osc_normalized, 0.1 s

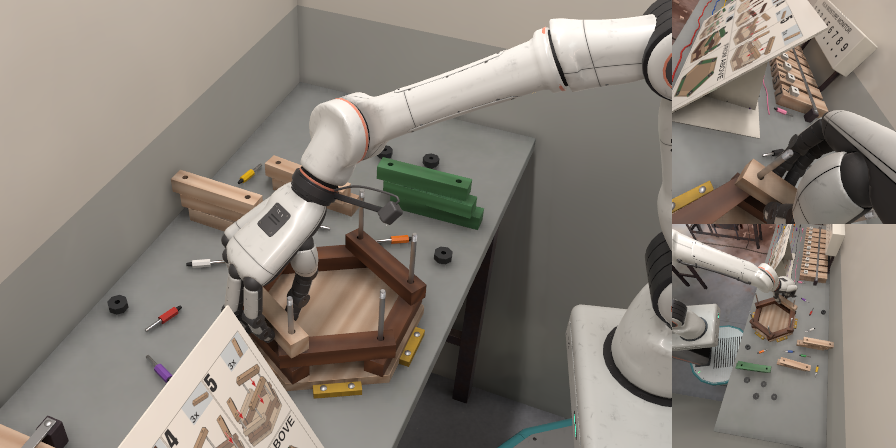R 627 95 98, 2 -1 -100, 71 70 1, 26, tips 21 41 177, 34 88 178, 10 88 178, -14 60 80, -31 59 72. Base. Camera 424 879 969, 11 -75 -65, -99 -15 0

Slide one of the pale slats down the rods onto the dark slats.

[0.000, 0.001, 0.007, 0.000, 0.000, 0.000, 0.59, 0.000, -0.010, 0.003, 0.000, 0.010, 0.002, 0.001, 0.010, 0.003, 0.000, 0.000, 0.000, 0.000, 0.000, 0.000, 0.000, 0.000, 0.000]
